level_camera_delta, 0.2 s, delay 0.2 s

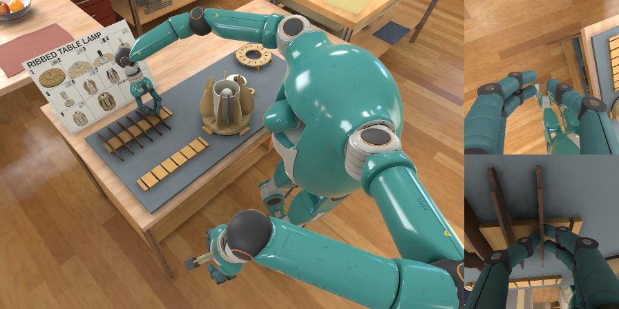R -298 903 866, 28 94 -20, 69 -5 72, 1, tips 0 -9 147, 12 9 148, -12 9 147. L -22 659 200, -25 96 14, -34 -22 91, 13, tips 0 16 146, 12 -15 147, -12 -14 147. Base. Camera 953, 2 81 59, 100 -2 0

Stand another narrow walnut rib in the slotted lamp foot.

R500482500500500500499t500514493i500489495m500490495 L500500500t500500500i500500500m500500500
